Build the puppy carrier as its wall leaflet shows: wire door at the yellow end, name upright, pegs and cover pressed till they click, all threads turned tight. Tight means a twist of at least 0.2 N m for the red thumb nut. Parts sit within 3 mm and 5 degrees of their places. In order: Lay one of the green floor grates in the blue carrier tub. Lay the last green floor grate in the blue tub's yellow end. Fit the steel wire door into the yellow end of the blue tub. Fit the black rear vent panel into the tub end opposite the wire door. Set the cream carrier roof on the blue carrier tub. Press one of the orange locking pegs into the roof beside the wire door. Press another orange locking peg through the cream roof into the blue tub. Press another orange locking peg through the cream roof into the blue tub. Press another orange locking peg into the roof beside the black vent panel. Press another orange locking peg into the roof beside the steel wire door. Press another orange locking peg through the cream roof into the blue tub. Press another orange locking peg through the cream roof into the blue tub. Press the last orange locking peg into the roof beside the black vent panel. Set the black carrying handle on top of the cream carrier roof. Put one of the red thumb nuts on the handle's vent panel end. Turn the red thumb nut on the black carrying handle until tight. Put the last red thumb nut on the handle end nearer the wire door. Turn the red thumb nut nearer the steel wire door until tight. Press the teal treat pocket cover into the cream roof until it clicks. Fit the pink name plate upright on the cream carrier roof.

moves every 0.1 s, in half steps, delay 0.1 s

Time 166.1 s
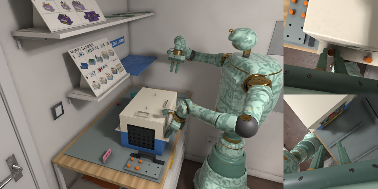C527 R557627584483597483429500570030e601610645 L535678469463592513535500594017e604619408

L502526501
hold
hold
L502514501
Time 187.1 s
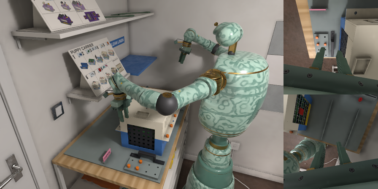C527 R575618615476597496484500599030e650597638 L477652461511599498558495581031e527598415

L536606433500512500500
L539610445500514500500
L545612461498514501500
L547608476497512503500
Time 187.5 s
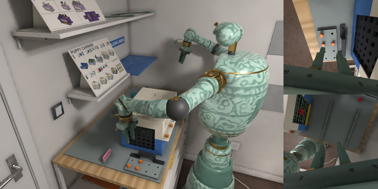C527 R575618615476597496484500599030e650597638 L486677449511599496566496575031e534598409

L545598490495510503500
L540580499496510501500
L530558505498508501500
L522540504498504501500
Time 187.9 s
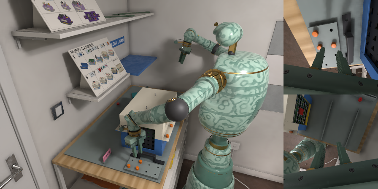C527 R575618616476597496484500599030e650597638 L495695448509599492571499570031e533600410

L512520501498502501500
hold
hold
hold
L500510500
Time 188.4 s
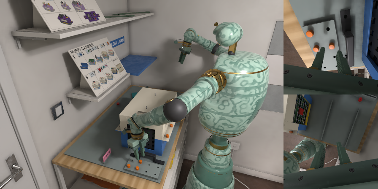C527 R575618616476597496484500599030e650597638 L496698448509599491572500569031e532600411

L500522500502500501500
L502532501
L500536500
L501528502
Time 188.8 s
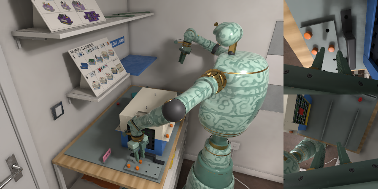C527 R575618616476597496484500599030e650597638 L496702448509599491572500570031e531602412

L502518501
L500510500
L500506500
hold
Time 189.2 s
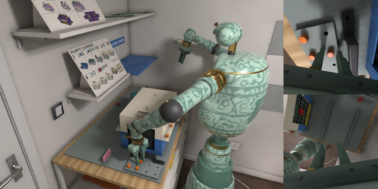C527 R575618616476597496484500599030e650597638 L496707448509599492572500570031e529604414

hold
L501498498500500500470
hold
hold
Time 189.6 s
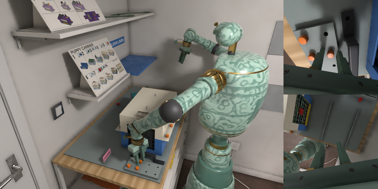C527 R575618616476597496484500599030e650597638 L496707448509599491572500569017e529604414

hold
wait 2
L502478501
L500456500
L492440498502498501500
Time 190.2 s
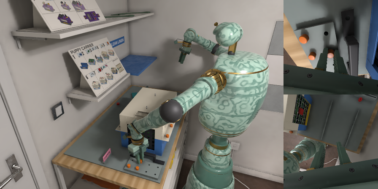C527 R575618616476597496484500599030e650597638 L496704448509599492572500570017e530602412

L480428496502496499500
Re501500498 L466416496504494499500e520490481
L454406499507490498500e516496488
L451398511505488497500
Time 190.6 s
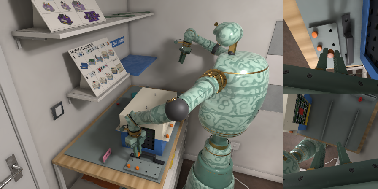C527 R575618616476597496484500599030e650597638 L490687448509599495569498572017e535599408

L452390521502488499500
L455390539500488500500
L460394553498488499500
L464400567498488501500
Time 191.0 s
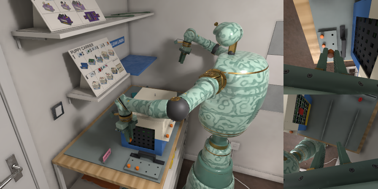C527 R575618615476597496484500599030e650597638 L480664454510600497562496578017e531598412

L466404573498488501500
L466406582496488501500
L470414589495490503500
L473434600497490503500
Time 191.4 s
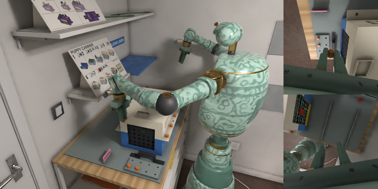C527 R575618615476597496484500599030e650597638 L473643470509599496556499583017e519597425

L478454612499488504500
L484478620501488504500
L488498626501488504500
L493516625501488502500
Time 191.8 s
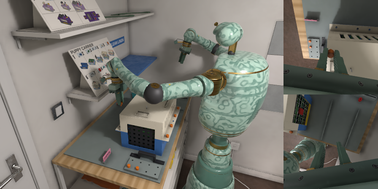C527 R575618616476597496484500599030e650597638 L469635494507600495548501588017e510595445

L499528625503488503500
L511540620503490505500
L520548616503490505500
L528554610504490501500
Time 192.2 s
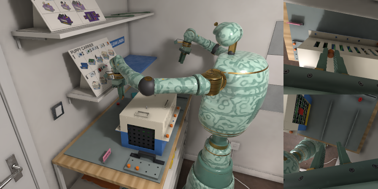C527 R575618616476597496484500599030e650597638 L470642521506600496541501591017e506597465

L534558604502492499500
L536556592501496496500
L533554578498498493500
L525542557498498493500
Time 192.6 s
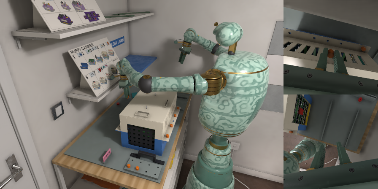C527 R575618616476597496484500599030e650597638 L477653542508600497536500593017e507603482

L515526536
L506512516501500498500
hold
L502500499
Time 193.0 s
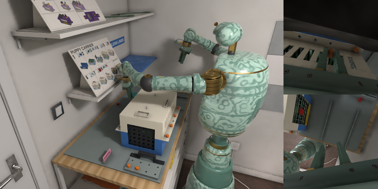C527 R575618616476597496484500599030e650597638 L479658549511599496535500594017e508604488

hold
hold
L505520497
L509542496
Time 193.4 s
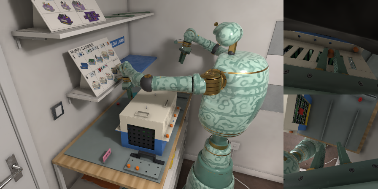C527 R575618616476597496484500599030e650597638 L480659549511599496535500594017e508605487

L514554496
L516558494e499522489
L514550494e499516489
L510536495e502520492
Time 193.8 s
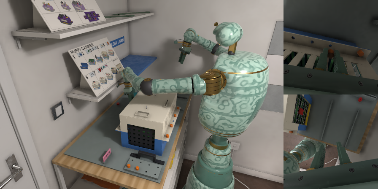C527 R575618616476597496484500599030e650597638 L483671548511599496535500594017e508610485

L507520498e503514497
L502512499
L502510501
L502512501
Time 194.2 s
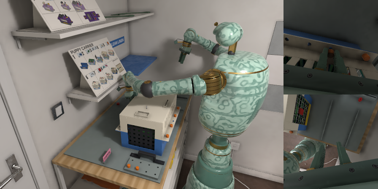C527 R575618616476597496484500599030e650597638 L484675548511599496535500594017e509612485

L501508498
hold
hold
hold
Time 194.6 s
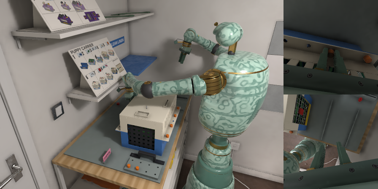C527 R575618615476597496484500599030e650597638 L483677548511599496535500594017e509613485

L502508501
L502514501
L502522501
L502526501
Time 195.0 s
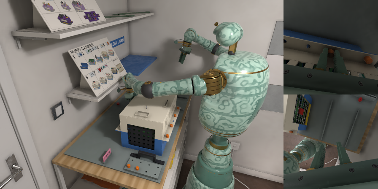C527 R575618615476597496484500599030e650597638 L483678548511599496535500594017e509614486

L502528501
L502530501
L502528501
L502520501
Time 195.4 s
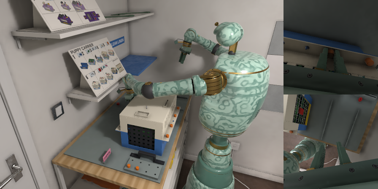C527 R575618615476597496484500599030e650597638 L483679548511599496535500594017e510615486

L502510501
L502502501
L502500501
hold
hold
